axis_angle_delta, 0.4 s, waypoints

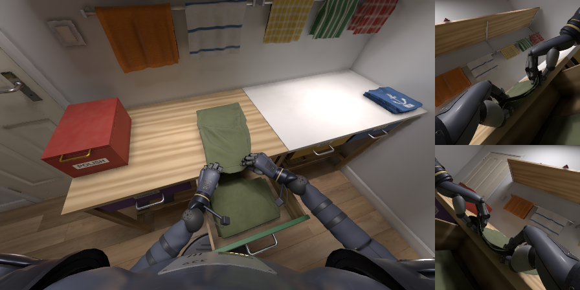R 456 -120 163, 45 60 -66, 40 53 75, 1, tips 16 36 125, 22 53 126, 8 52 127, -13 47 122, -28 49 110. L 419 -5 158, 69 -24 -68, -64 23 -74, 1, tips 18 -45 121, 21 -62 126, 5 -60 125, -13 -56 122, -28 -57 109. Base. Head 0 52. Camera 125 -1 728, 62 0 -79, 0 -100 0

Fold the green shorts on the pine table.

right position: -0.4 -1.6 -0.1; rotation: -0.17 -0.01 -0.99 2.4; gripper: 0.0; thumb: 0.3 4.0 -2.1; index: -0.4 -2.5 -1.2; middle: -0.3 -1.3 -0.7; ring: 0.0 0.0 0.0; little: 0.0 0.1 0.0
left position: -0.1 -1.4 -0.1; rotation: 0.00 0.21 -0.98 2.1; gripper: 0.0; thumb: 0.2 -2.6 -1.4; index: -0.1 2.2 -0.9; middle: 0.0 0.9 -0.4; ring: 0.0 0.2 -0.1; little: 0.0 -0.1 0.0
base: 0.0 0.0 2.9
